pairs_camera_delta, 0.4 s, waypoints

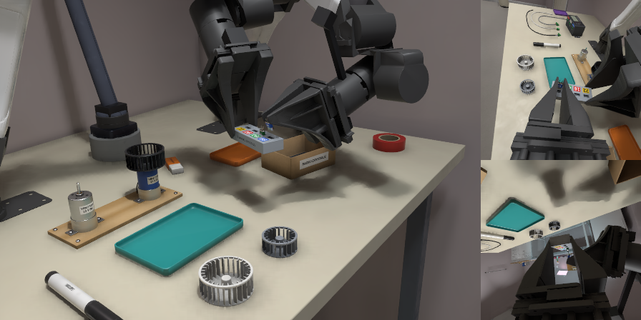R 2 -48 718, 35 88 -31, 89 -20 42, 34. L 43 -61 651, -77 56 -30, -52 -30 80, 10. Camera 325, -4 -93 -36

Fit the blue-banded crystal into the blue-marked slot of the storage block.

R: rotation rx=-0.1 ry=+0.0 rz=-0.1 grip=-10 | L: position x=+3 y=+4 z=+0 rotation rx=+0.1 ry=+0.1 rz=+0.3 grip=-1
